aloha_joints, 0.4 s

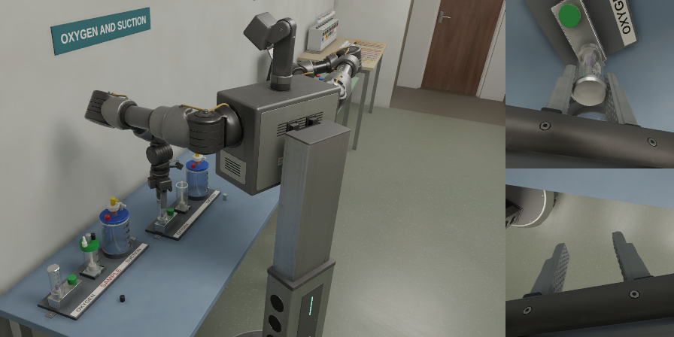R joints 112 66 -121 135 -76 -1 -72, 359 -399 284, 0 0 -100, 75 -66 0, 52. L joints 90 22 -125 109 -57 -11 -107, 442 187 135, 0 0 -100, -98 19 0, 33. Torso joints 886. Base. Camera -844 939 1052, 65 -61 -46, -67 -74 6
[1.563, 0.388, -2.183, 1.906, -0.986, -0.200, -1.874, 0.30, 1.961, 1.146, -2.112, 2.351, -1.333, -0.011, -1.255, 0.47, 0.886, 0.000, 0.000, 0.000]

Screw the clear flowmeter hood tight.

[1.564, 0.387, -2.187, 1.905, -0.981, -0.200, -2.589, 0.22, 1.960, 1.146, -2.112, 2.350, -1.332, -0.012, -1.257, 0.47, 0.886, 0.000, 0.000, 0.000]
